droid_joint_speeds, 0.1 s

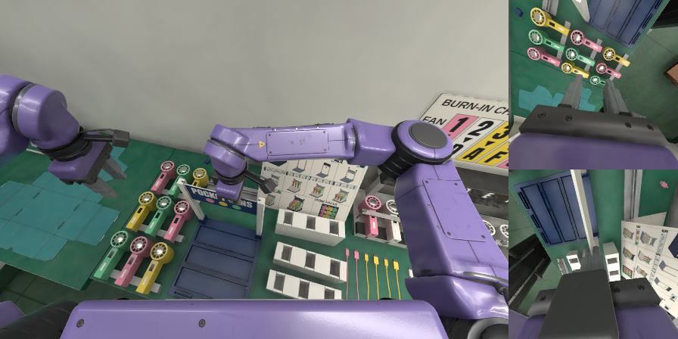R joints 94 14 90 107 59 109 164, 366 50 283, 0 0 -100, 97 -26 0, 2. L joints 116 87 85 130 56 133 -94, 359 329 375, 0 -1 -100, -100 0 0, 40. Torso joints 836. Base. Head 0 54. Camera 122 1 762, 58 0 -81, 0 -100 0

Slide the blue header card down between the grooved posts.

[0.02, -0.03, -0.02, -0.01, 0.00, 0.03, 0.00, 1.00, -0.07, -0.03, -0.03, -0.04, 0.09, -0.24, 0.22, 0.58, -0.001, 0.000, 0.000, 0.00, 0.00, 0.00]
